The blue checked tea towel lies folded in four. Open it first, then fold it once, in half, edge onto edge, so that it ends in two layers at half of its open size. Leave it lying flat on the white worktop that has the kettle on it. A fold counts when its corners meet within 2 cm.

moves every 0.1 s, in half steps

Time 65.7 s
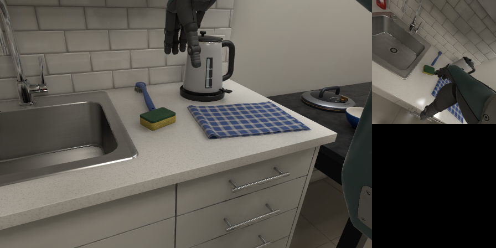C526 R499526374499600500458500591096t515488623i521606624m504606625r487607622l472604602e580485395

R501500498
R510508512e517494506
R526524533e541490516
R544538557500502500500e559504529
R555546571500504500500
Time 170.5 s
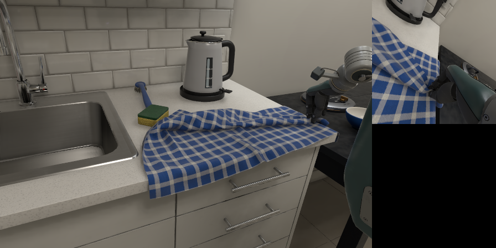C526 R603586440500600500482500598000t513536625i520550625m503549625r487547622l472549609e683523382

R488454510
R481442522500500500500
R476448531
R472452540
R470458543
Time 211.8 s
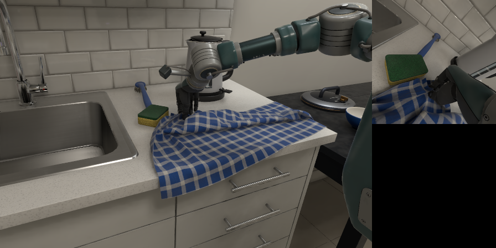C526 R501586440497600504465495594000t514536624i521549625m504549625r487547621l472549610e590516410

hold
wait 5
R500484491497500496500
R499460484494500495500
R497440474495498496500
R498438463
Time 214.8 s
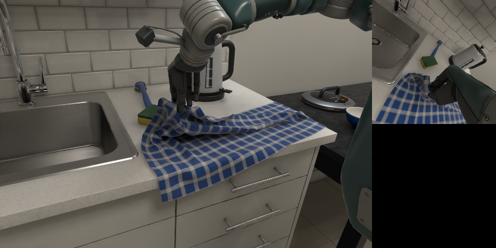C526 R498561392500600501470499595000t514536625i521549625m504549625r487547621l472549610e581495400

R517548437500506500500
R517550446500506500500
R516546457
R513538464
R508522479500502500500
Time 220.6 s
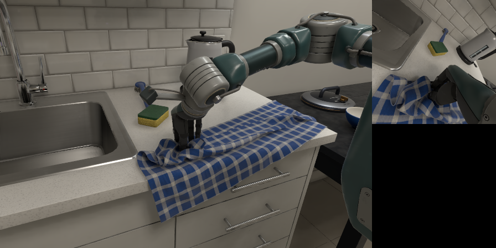C526 R500586392500600501474499596000t514536624i521549625m504550625r487547621l472549610e578520405

R501498498
hold
hold
hold
hold
hold
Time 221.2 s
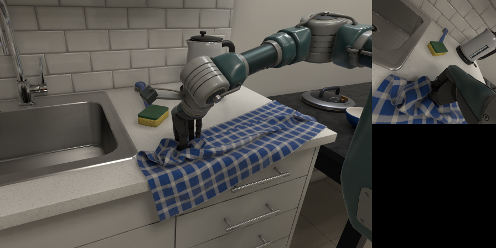C526 R500586392501600501474499596000t514536624i521549625m504550625r487547621l472549610e578520405

R497500501
R489500514500504500500
R481502526500506500500
R475504532500508500500
R475504532500508500500
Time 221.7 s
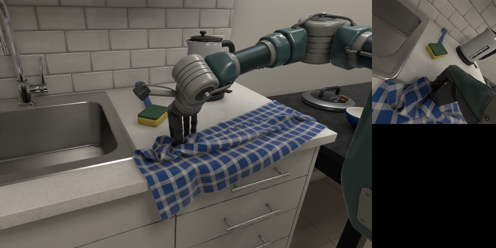C526 R496586397501600501478499598000t514536624i521549625m504550625r487547621l472549610e576520405

R477502533500508500500
R476502535499506502500
R476502535499506502500
R478502536500506500500
R479502534502506501500
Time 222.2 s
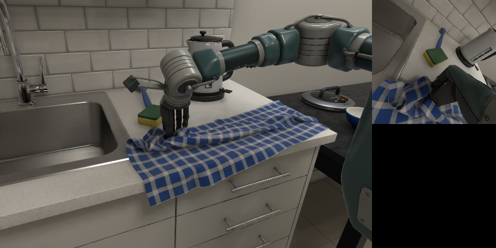C526 R491586407501600500483500599000t514536624i521549625m504550625r487547621l472549610e574521403

R479502534502506501500
R479502534502506501500
R482502529500506500500
R490502515
hold
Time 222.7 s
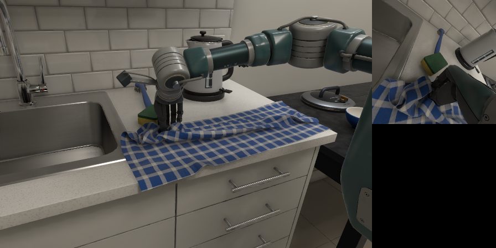C526 R487586414500600500487500599000t514536624i521549625m504550625r487547621l472549610e571522402

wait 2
R501502498
R501496498
R503474495e501510503
R503452488e506520505
R507442477e505514504
R511446468
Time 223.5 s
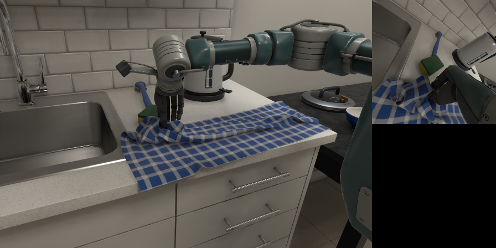C526 R487579412500600500488500599000t514536624i521549625m504549625r487547621l472549610e572524403

R515454456
R517470446e499474497
R519492443
R518510444501500498500
R516518452
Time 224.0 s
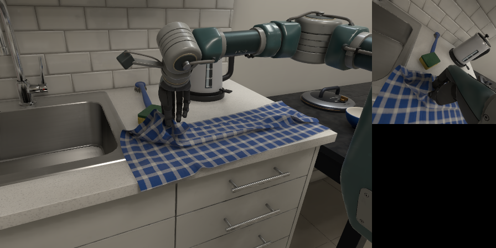C526 R491573399500600501488499599000t514536624i521549625m504549625r487547621l472549610e572520402

R512518461
R509512478
hold
hold
hold
hold
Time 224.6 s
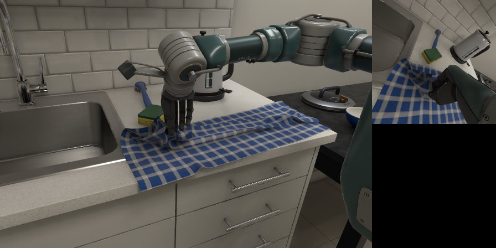C526 R493576394501600501488499599000t514536624i521549625m504549625r487547621l472549610e572522402

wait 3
R501510494
R503520490
R504526487
R505524489
R503516493
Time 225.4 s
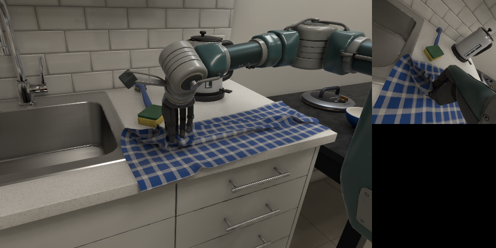C526 R494580393501600500488500599000t514536624i521549625m504549625r487547621l472549610e571524402

hold
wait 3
Rt503517494i499491496m501497498r500501501l500501500
Rt502506497i500502500m500507500r499510502l499507501
Rt501491500i500517501m500517501r499517501l498520501
Rt501484500i500523501m500520501r499524500l500526500
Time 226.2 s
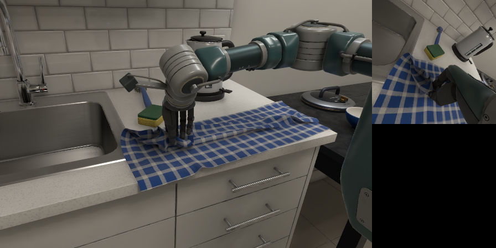C526 R494581392501600500488500599003t514536624i521552626m504556625r487555623l471556611e571524402

Rt501482501i500522500m500515500r501516500l501519499
Rt500489500i500514499m500511500r501510499
Ri500505499r501505499l501504499
hold
Rm500501500
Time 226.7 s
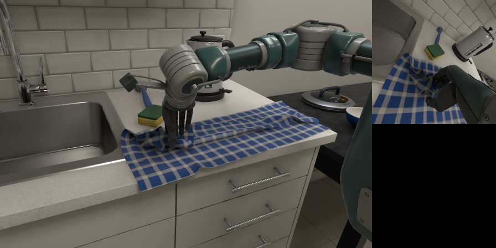C526 R494581393501600500488500599040t515519624i521574625m504574625r487574621l472576609e571524402

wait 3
R499498497
R499496497
R499492497
R501484498
R503472499
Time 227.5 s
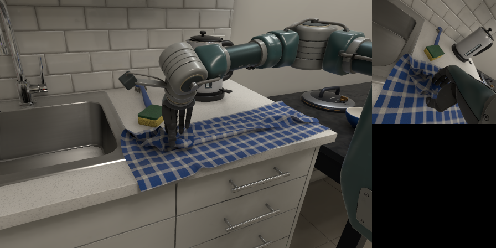C526 R494580392501600500488500599040t515519624i521574625m504574625r487575621l472577609e571523402

R507452499
R514436498
R523426498e522434504
R527434500e526424501
R518460500
